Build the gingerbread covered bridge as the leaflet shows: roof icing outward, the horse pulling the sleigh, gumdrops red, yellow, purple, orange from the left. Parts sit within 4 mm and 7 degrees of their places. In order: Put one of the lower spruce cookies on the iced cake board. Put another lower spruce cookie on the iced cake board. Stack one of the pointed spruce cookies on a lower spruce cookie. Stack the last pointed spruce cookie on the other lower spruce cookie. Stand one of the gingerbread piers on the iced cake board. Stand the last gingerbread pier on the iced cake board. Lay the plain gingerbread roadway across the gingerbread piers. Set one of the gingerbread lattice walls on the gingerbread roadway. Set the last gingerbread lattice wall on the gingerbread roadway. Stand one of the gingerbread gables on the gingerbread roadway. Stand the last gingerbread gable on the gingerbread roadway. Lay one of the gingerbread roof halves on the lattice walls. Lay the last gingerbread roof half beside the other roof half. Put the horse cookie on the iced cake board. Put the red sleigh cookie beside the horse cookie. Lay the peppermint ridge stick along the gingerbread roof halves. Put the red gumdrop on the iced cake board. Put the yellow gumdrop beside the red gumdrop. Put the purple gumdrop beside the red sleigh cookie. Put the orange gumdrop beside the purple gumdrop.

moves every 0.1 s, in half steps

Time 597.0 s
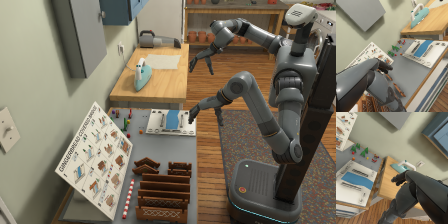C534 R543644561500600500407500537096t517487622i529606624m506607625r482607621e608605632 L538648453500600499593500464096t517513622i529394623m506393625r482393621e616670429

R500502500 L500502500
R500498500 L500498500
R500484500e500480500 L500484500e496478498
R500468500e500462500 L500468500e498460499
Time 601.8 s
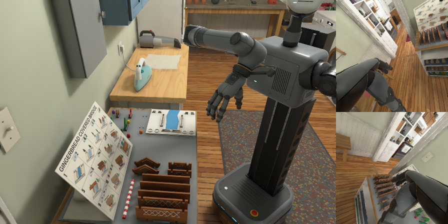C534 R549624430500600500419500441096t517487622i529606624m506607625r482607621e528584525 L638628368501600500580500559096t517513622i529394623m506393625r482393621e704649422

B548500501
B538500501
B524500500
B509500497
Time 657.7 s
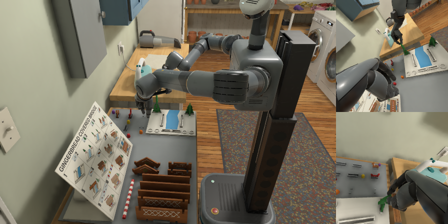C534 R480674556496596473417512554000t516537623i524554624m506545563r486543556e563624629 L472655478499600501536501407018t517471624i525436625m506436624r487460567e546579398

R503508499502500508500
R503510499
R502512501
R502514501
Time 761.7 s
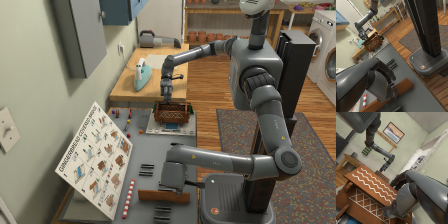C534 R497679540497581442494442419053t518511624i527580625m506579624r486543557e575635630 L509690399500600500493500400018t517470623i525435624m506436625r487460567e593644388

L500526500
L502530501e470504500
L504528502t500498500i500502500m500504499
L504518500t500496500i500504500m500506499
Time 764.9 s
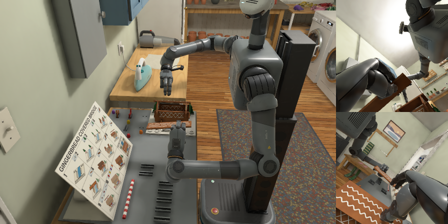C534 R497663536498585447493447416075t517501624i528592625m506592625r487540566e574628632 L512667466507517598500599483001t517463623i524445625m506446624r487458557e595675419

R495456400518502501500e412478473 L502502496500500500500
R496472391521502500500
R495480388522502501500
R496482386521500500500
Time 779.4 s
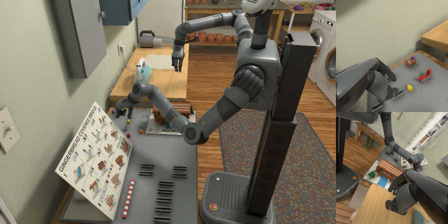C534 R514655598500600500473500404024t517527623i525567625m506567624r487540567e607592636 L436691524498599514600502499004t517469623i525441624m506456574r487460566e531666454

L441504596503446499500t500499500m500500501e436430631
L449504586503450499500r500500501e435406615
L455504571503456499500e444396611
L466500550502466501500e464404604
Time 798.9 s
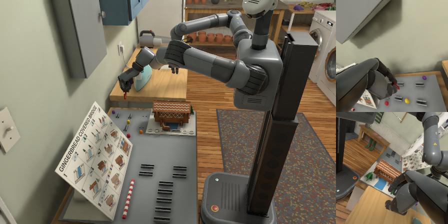C534 R507656589500600500481500402024t517527623i525567625m506567624r487540567e599593636 L437660537490599500586509551000t516464623i524447625m506455564r486457556e512585475

R499500493 B499500564
B499500568
B499500568
L505500498 B499500564
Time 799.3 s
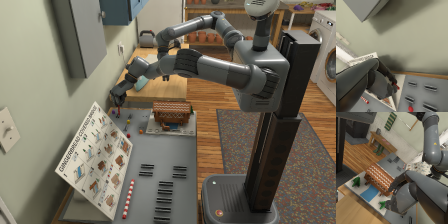C534 R492656565500600500501500400024t517527623i525567625m506567624r487540567e574593630 L435660499490600499574508567000t516464623i524447625m506455564r486457556e521585455

B499500555
B500500542
L505500503t504490497 B500500527
R504500505
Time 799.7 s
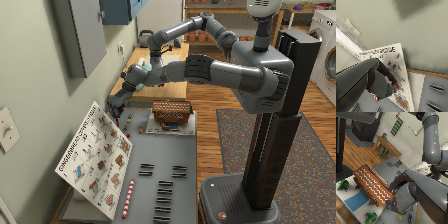C534 R486656550500600500513500401024t517527623i525567625m506567624r487540567e557593623 L437660478490600498565508575000t516464623i524447625m506455564r486457556e529585443

R505500507 L503500506
hold
hold
hold
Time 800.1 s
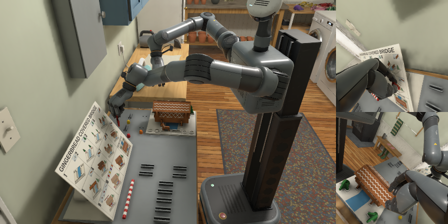C534 R487655552500600500513500401024t517527623i525567625m506567624r487540567e558593624 L437660480490599498566508575000t517464623i524447625m506455564r486457556e529585443

hold
hold
hold
R489514492 L524506506502514501500
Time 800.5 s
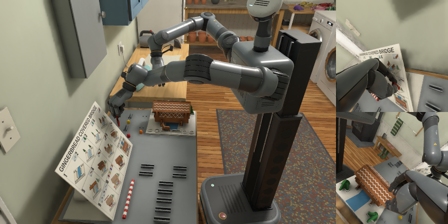C534 R487656552500600500512500401024t517527623i525567625m506567624r487540567e558593624 L438660481490599498567508574000t517464623i524447625m506455564r486457556e529585443

R469526481 L544514510503532499500
R448540465 L561522513503546499500
R430550457 L573526517505554498500
R421558453 L578528520506558497500e519496440
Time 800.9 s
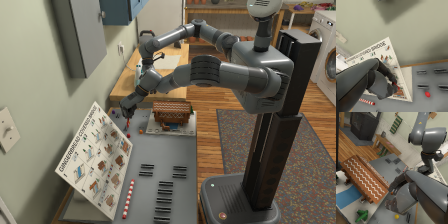C534 R473665544501600500513500401024t517527623i525567625m506567624r487540567e546601619 L451665485491599504589507545000t517464623i524447625m506455564r486457556e533581430

R417560453 L580528521506560497500e519502444
R415562452499500502500 L581526523507560499500e520510447
R418562451 L581528523507560499500
R422556451e420550391 L580528521506560497500
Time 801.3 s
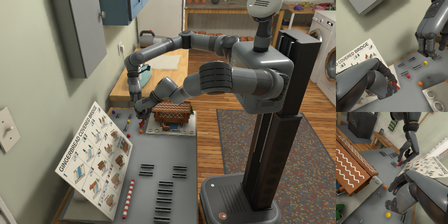C534 R454679533502600500513500401024t517527623i525567625m506567624r487540567e528612604 L468670490494599511600506502000t517464623i524447625m506455564r486457556e539581417

R432552458e433542389 L577528521506560497500
R458544473e456534413 L579528522506560497500
R483536489 L580528525505560498500
R496520500 L580526525507560499500
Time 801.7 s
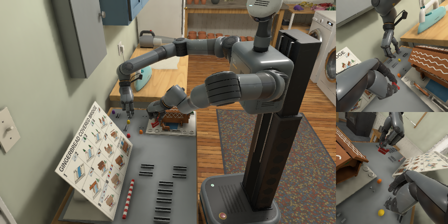C534 R446687528502600500513500401024t517527623i525567625m506567624r487540567e520618590 L483675495500599515593505463000t517464623i524447625m506455564r486457556e544585408

L578528524506560497500
L577528521506560497500
R504498500 L577530521505560498500
R505498498 L577530521505560498500
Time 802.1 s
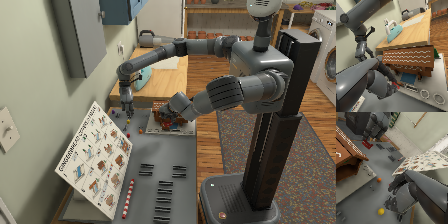C534 R446688528501600500513500401024t517527623i525567625m506567624r487540567e520619590 L501682501509598516563507422000t517464623i524447625m506455564r486457556e545587405

L572530523505556498500
L548540524504536497500
L524550522501516498500
L511546522503506499500
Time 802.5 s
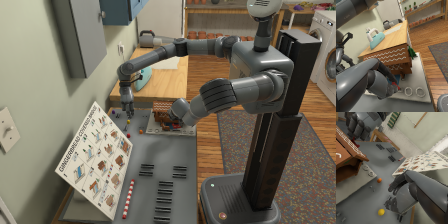C534 R446688528501600500513500401024t517527623i525567625m506567624r487540567e520619590 L510690506514598515543508410000t517464623i524447625m506455564r486457556e540591409

L506536522
L504520514500500500500
hold
hold
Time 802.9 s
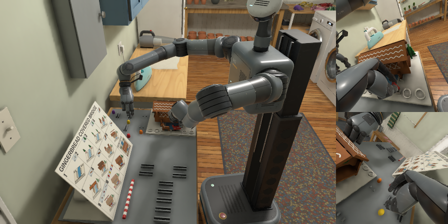C534 R446688528501600500513500401024t517527623i525567625m506567624r487540567e520619590 L510694508514598516543508410000t517464623i524447625m506455564r486457556e538597410

R504500500
L503502499499500502500
L501504498497502505500
L500506500495504509500
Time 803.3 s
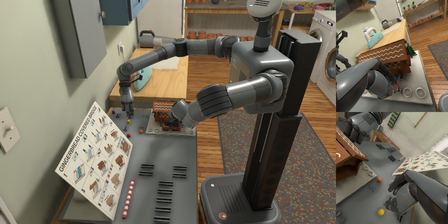C534 R446688528501600500513500401024t517527623i525567625m506567624r487540567e520619590 L510694508512598514541508409000t517464623i524447625m506455564r486457556e538597410

L502510501
L502512501499502502500
L500512500
L500510500
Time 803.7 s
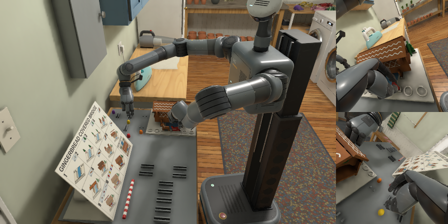C534 R446688528501600500513500401024t517527623i525567625m506567624r487540567e520619590 L509696508510599513540508409000t517464623i524447625m506455564r486457556e538598411

L505508503501500507500
L510508503501498514500
L513510500502498517500
L514510499502498517500
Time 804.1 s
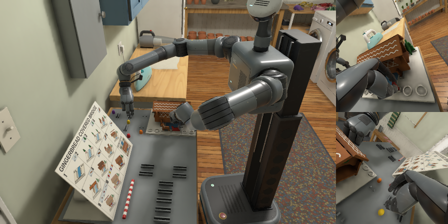C534 R446688528501600500513500401024t517527623i525567625m506567624r487540567e520619590 L510697508500599514540513409000t517464623i524447625m506455564r486457556e540606406

L509508500502500513500
hold
hold
L504502500
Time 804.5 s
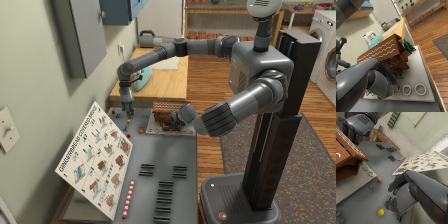C534 R446688528501600500513500401024t517527623i525567625m506567624r487540567e520619590 L510698508496599514539515409000t517464623i524447625m506455564r486457556e542610404

hold
L503502499504502497500
L501500498508504493500
L501502498
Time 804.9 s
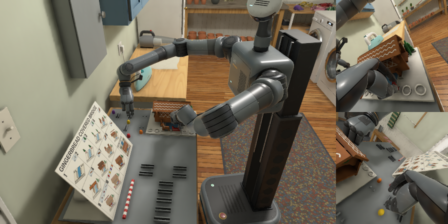C534 R446688528501600500513500401024t517527623i525567625m506567624r487540567e520619590 L510698508499598517538516409000t517464623i524447625m506455564r486457556e543611403

L501508498
L503510499501500498500
hold
L503506499500500500500t501491497
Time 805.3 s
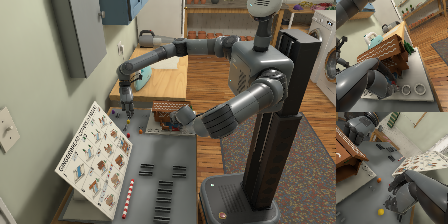C534 R446688528501600500513500401024t517527623i525567625m506567624r487540567e520619590 L510698508500598519538517409000t517464623i524447625m506455564r486457556e543611403

hold
L502500501
hold
hold
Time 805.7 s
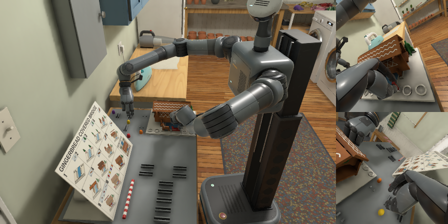C534 R446688528501600500513500401024t517527623i525567625m506567624r487540567e520619590 L510698508500598519538517409000t516464623i524447625m506455564r486457556e543611403

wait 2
Lt502495499i500505498
Lt501500500i500501500
Lt500501500i500499500
Lt500502500i500499500
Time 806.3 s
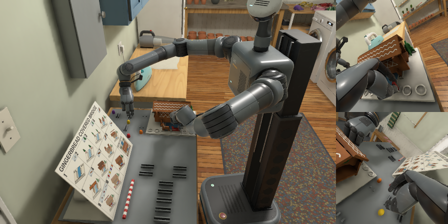C534 R446688528501600500513500401024t517527623i525567625m506567624r487540567e520619590 L510698508500598519538517409000t516465623i524446626m506455564r486457556e543611403

Lt500502500i500498500
Lt500503500i500497500
Lt500505500i501492499m500501504r500501504
Lm500501507r500501505
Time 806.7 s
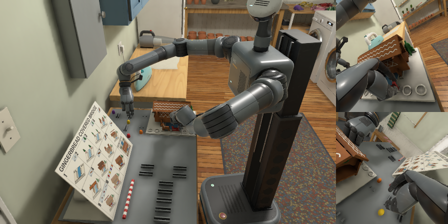C534 R446688528501600500513500401024t517527623i525567625m506567624r487540567e520619590 L510698508500598519538517409002t516468623i524443625m506455564r486457556e543611403

Lt500501500i500495500m500501507r500501505
Lm500500506r500501505
L504496497m500500504r500501505
L506482494m500500503r500501504
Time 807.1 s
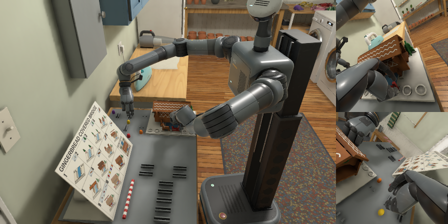C534 R446688528501600500513500401024t517527623i525567625m506567624r487540567e520619590 L510698508500598519538517409007t516470623i525437625m506457573r487459564e543610403

L505470487
L502466479
L502460476r500500501
L502452483
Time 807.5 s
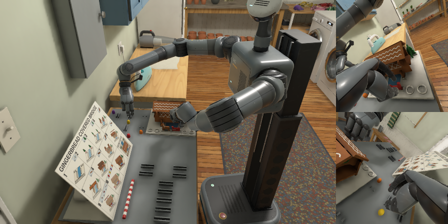C534 R446688528501600500513500401024t517527623i525567625m506567624r487540567e520619590 L510690504500598519538517409006t516470623i525437625m506457574r487460566e546602400

L502442492
L505434496
L505444498
L504470500
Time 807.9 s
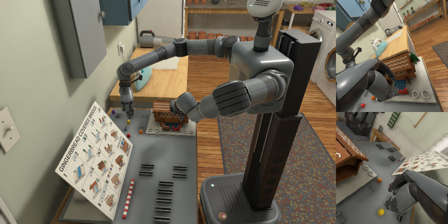C534 R446688528501600500513500401024t517527623i525567625m506567624r487540567e520619590 L510676503500598519538518409006t516470623i525437625m506457574r487460567e549588400

L503492499
hold
L502502501
hold
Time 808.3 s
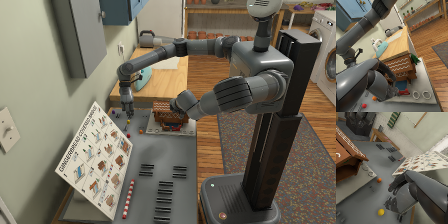C534 R445688528501600500513500401024t517527623i525567625m506567624r487540567e520619590 L510674503500598519538518409006t516470623i525437625m506457574r487460567e549586401

hold
hold
hold
Lt500505501i500494501
Lt500518503i502480503
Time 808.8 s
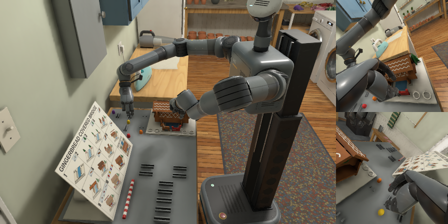C534 R446688528501600500513500401024t517527623i525567625m506567624r487540567e520619590 L510674503500598519538518409011t516472624i525433626m506457574r487460567e549586401

Lt500532501i503468501
Lt501534498i503466497
Lt500526496
Lt500514497
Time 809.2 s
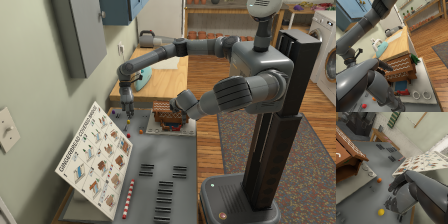C534 R446688528501600500513500401024t517527623i525567625m506567624r487540567e520619590 L510674503500598519538518409066t517509623i529396624m506457574r487460567e549586401

hold
hold
L496508482497492501500t501498501i500503501
L484514462496484503500t500493502i499508501
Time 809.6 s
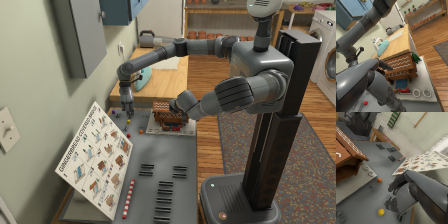C534 R446688528501600500513500401024t517527623i525567625m506567624r487540567e520619590 L509675500499598518542517411068t517511622i529397625m506457574r487460567e550586400

L472520439496476503500t500489502i499511501
L462524423495470504500t500487501i499512499
L456528413493464505500i499511494
L452530408493462505500i499512488
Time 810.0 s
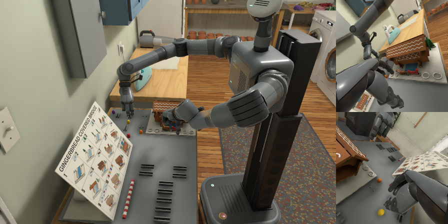C534 R446688528501600500513500401024t517527623i525567625m506567624r487540567e520619590 L499680482492599513562515423045t517497625i527414622m506457574r487460567e558591391

L450530407493462505500t500497495i499511485
L451532405493462505500t500493489i499510490e514522487
L451532405493460505500t500489485i499510496e506520494
L450530407491460504500t500490487e504526493
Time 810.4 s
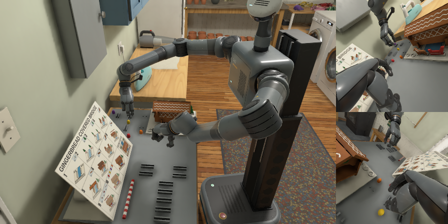C534 R446688528501600500513500401024t517527623i525567625m506567624r487540567e520619590 L488687460487599504582513444028t517487612i526428609m506457574r487460567e566596386

L450530407491462504500t500490493i499505500e497526496
L453530406493462505500t500490498i500505500e489526503
L453530406493462505500i500501500
L450530407493462505500t500500499i500503499r500500499
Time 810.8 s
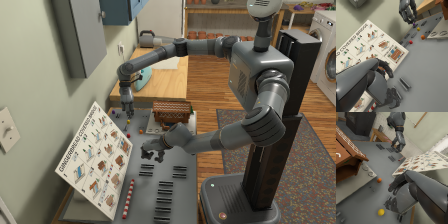C534 R446688528501600500513500401024t517527623i525567625m506567624r487540567e520619590 L477693439484599494594513469015t517476608i526433609m506457574r487460567e568601384

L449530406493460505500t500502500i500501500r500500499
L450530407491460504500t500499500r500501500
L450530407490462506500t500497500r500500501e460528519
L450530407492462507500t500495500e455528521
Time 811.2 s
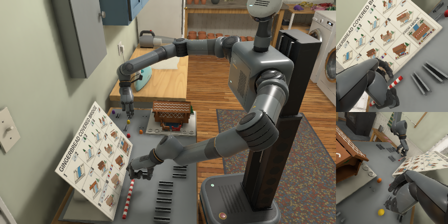C534 R446688528501600500513500401024t517527623i525567625m506567624r487540567e520619590 L465699417484597484599516497014t517476608i526434609m506457574r487460567e565606385

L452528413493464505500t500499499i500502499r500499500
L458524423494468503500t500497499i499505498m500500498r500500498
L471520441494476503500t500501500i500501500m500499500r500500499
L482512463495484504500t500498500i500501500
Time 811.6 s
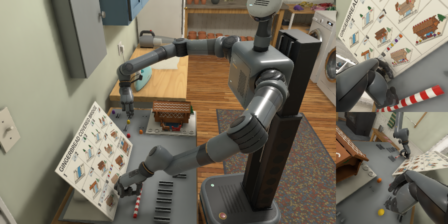C534 R445688528501600500513500401024t517527623i525567625m506567624r487540567e520619590 L457704401486596477597519518011t517474607i525437608m506456574r487460566e560611388

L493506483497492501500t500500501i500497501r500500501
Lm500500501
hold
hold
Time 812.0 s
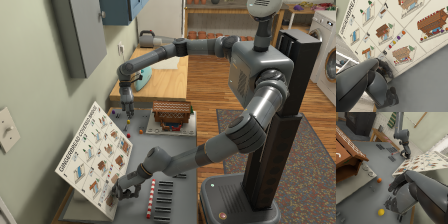C534 R446688528501600500513500401024t517527623i525567625m506567624r487540567e520619590 L456704400486596476596519520012t517473608i526434609m506456575r487460567e559612388

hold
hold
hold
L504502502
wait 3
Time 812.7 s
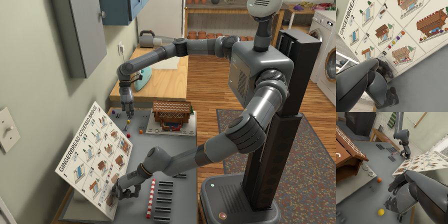C534 R446688528501600500513500401024t517527623i525567625m506567624r487540567e520619590 L456704400486596476596519520012t517473608i526434609m506456575r487460567e559612388

L514490503506500497500
L529482505515500492500
L553488506528500486500
L576500507541500479500e522466489
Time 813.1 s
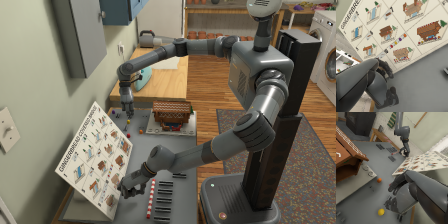C534 R446688528501600500513500401024t517527623i525567625m506567624r487540567e520619590 L464702402494599491597508521012t517473608i526434609m506456575r487460567e564607386

L585506507546500477500e517462493
L580508507545500476500e510466499
L564508507536500481500e494472506
L546506507525500488500
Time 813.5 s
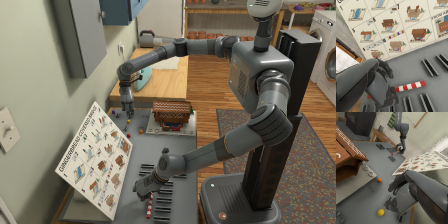C534 R446688528501600500513500401024t517527623i525567625m506567624r487540567e520619590 L479703405508597521597488520012t517473608i526434609m506456575r487460567e572599383

L528504504513500493500
hold
hold
hold
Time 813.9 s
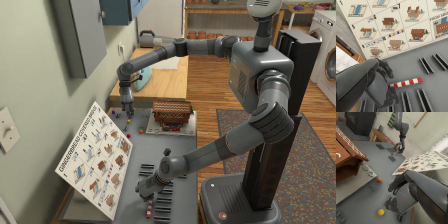C534 R446688528501600500513500401024t517527623i525567625m506567624r487540567e520619590 L481703405510596524597485520012t517473608i526434609m506456575r487460567e572597383

hold
L505504503
L505506503
L506506506
hold
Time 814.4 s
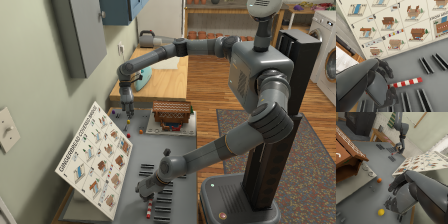C534 R446688528501600500513500401024t517527623i525567625m506567624r487540567e520619590 L481704405510596524597485520012t517473608i526434609m506456575r487460567e572597383

L505504503
hold
hold
L504516502502500508500
L504528502503498515500
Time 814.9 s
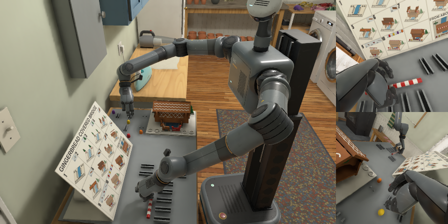C534 R446688528501600500513500401024t517527623i525567625m506567624r487540567e520619590 L480704405509597524597486520012t517473608i526434609m506456575r487460567e573599382

L508536502501498512500
L507534499
L505522503
hold
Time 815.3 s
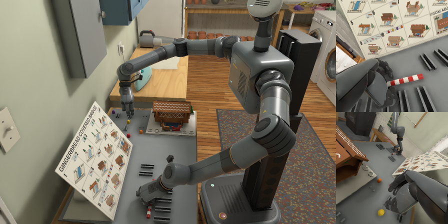C534 R446688528501600500513500401024t517527623i525567625m506567624r487540567e520619590 L480710405502597525598492520012t517473608i526435609m506456575r487460567e575607381

L505504503
hold
hold
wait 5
Lt500497500i500503500
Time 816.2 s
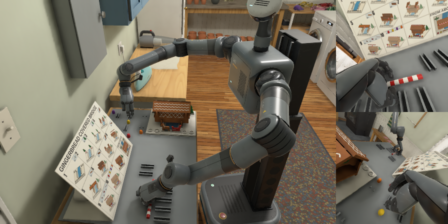C534 R446688528501600500513500401024t517527623i525567625m506567624r487540567e520619590 L480710405502597525598492520011t517473608i526434609m506456575r487460567e576607380

Lt500495500i500505500
hold
Li500505500
L505502503i500505500
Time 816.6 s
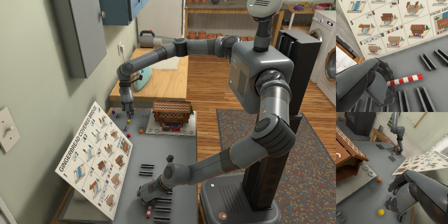C534 R446688528501600500513500401024t517527623i525567625m506567624r487540567e520619590 L480710405502597525598492520004t517469608i525440609m506456575r487460567e575607380

Lt500499500i500505500
Lt500497500i500505500
Lt500500499i500501499
Lt501497498i500502498m500500499r500500499
